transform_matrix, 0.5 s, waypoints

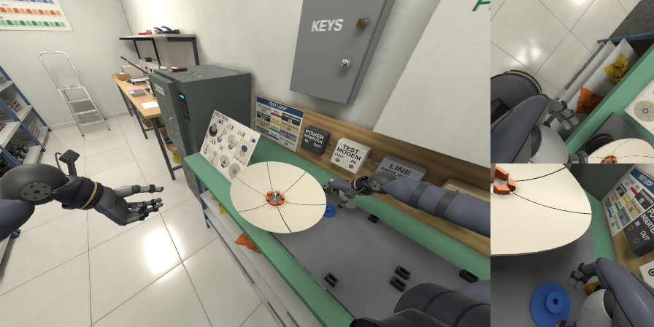R 459 -514 921, 0 0 -100, 99 10 0, 51, tips 15 14 124, 23 80 125, 6 80 125, -10 41 65, -21 39 60. L 505 121 1112, 24 -92 -31, -6 -33 94, 41, tips 15 -19 125, 23 -75 126, 7 -75 125, -10 -40 66, -21 -39 60. Base. Camera 133 -26 1470, 76 -24 -61, -30 -95 0
right matrix: -0.102 0.995 0.001 0.459 0.995 0.102 0.002 -0.514 0.002 0.001 -1.000 0.921; gripper: 0.051; thumb: 0.015 0.014 0.124; index: 0.023 0.080 0.125; middle: 0.006 0.080 0.125; ring: -0.010 0.041 0.065; little: -0.021 0.039 0.060
left matrix: 0.967 -0.065 0.245 0.505 0.210 -0.332 -0.919 0.121 0.141 0.941 -0.308 1.112; gripper: 0.041; thumb: 0.015 -0.019 0.125; index: 0.023 -0.075 0.126; middle: 0.007 -0.075 0.125; ring: -0.010 -0.040 0.066; little: -0.021 -0.039 0.060
base: 0.000 0.000 0.000

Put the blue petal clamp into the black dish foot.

right matrix: -0.101 0.995 0.002 0.461 0.995 0.101 0.003 -0.506 0.002 0.002 -1.000 0.887; gripper: 0.043; thumb: 0.015 0.020 0.124; index: 0.023 0.077 0.125; middle: 0.006 0.077 0.125; little: -0.021 0.039 0.059
left matrix: 0.968 -0.063 0.244 0.506 0.210 -0.334 -0.919 0.121 0.139 0.941 -0.310 1.112; thumb: 0.015 -0.018 0.125; ring: -0.010 -0.041 0.066; little: -0.021 -0.039 0.059
